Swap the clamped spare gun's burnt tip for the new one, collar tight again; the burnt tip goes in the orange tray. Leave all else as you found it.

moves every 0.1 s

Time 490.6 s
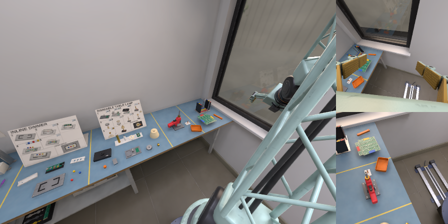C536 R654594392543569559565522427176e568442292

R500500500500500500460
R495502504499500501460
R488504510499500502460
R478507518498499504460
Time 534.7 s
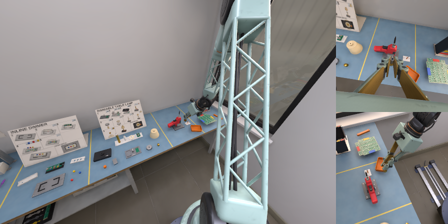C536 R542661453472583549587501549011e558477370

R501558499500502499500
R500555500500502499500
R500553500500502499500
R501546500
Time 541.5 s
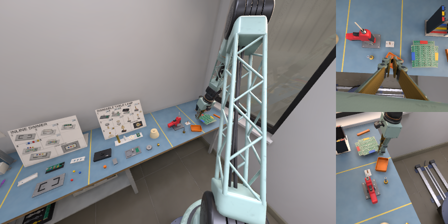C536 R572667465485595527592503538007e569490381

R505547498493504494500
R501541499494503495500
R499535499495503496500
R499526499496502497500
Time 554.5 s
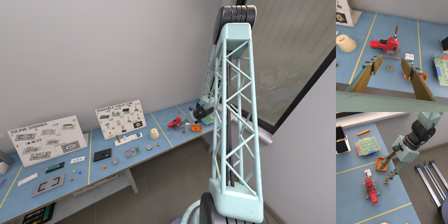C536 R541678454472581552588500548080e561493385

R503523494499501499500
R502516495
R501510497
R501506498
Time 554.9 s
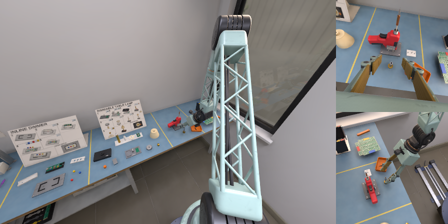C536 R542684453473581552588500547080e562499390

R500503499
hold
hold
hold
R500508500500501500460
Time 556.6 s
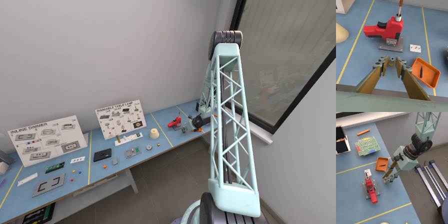C536 R542697453473581552589500547030e563511399

hold
hold
hold
hold
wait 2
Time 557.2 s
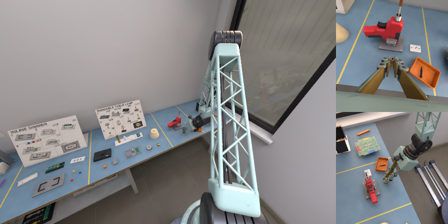C536 R542697453473581552589500547011e563511399

R500491500
R500482500
R500470499
R500463500500499500500
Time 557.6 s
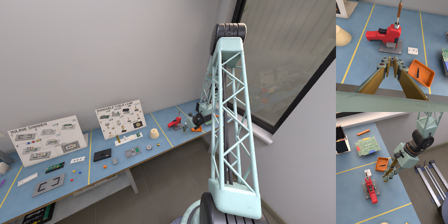C536 R542689452473581552589500546011e562505394

R500455500
R500449500499498500500
R500447500
R500446500500498501500
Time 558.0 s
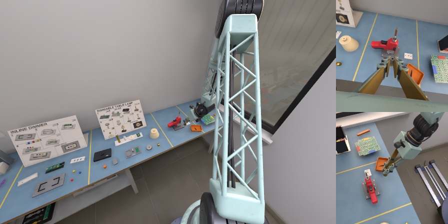C536 R542668453473582551588499548011e560487380

R499446501500498501500
R499447502
R496449508500498500500
R491453517
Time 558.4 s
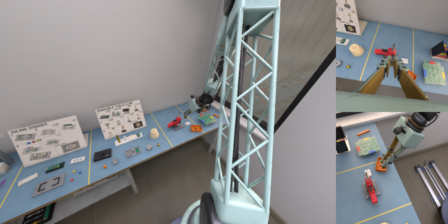C536 R541646455471581551587499550011e557472364

R485464530
R480476538500499501500
R479488541
R481495537501499501500
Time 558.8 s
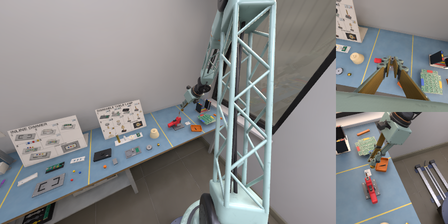C536 R534638467471582548586501551011e551470361

R485501528502499501500
R488507521
R494509511
R498508504
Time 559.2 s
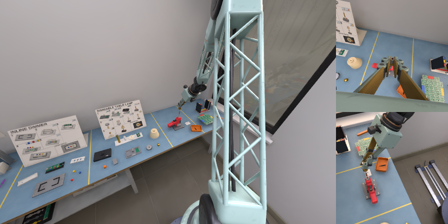C536 R529640477470582549585500552011e549474367

R500506501
R500503500
hold
hold
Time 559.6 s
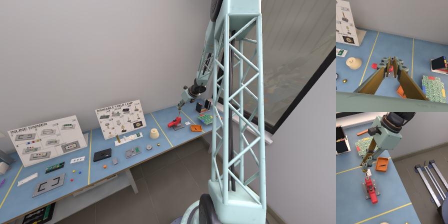C536 R529642477469581550586500552011e549475368

hold
R500506500
R500511500
R500514500
R500513499
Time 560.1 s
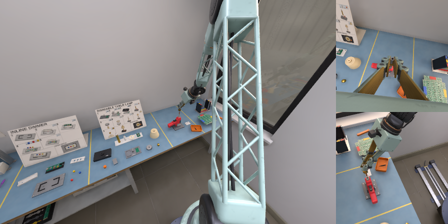C536 R529645477469581549585501552011e549477371

R500514500
R500517500
R500518500
R500519500
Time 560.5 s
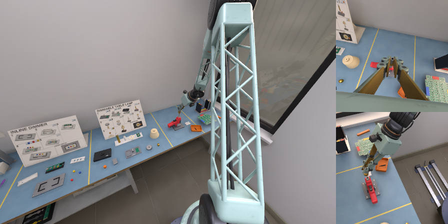C536 R529652477469581549585501552011e550481375

R500518500
R500517500
R500515499
R500512500
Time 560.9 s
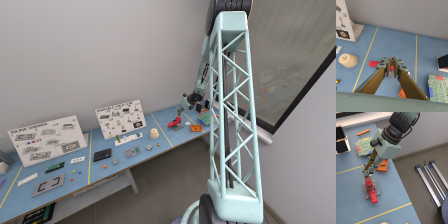C536 R529659477469581549585501552011e550486380

R500506500
hold
R500500499500500499500
hold
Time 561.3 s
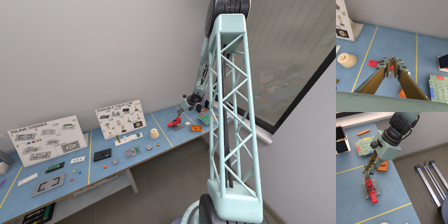C536 R529661477470581550585500552011e550487381

hold
hold
hold
hold
R500502500
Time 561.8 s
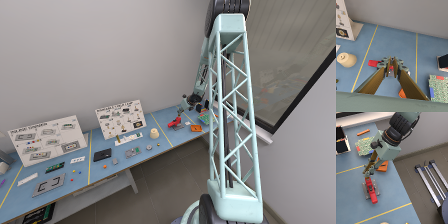C536 R529661477470582550585500552011e550487381

R500504500
R500504500
R500504500
R500504500
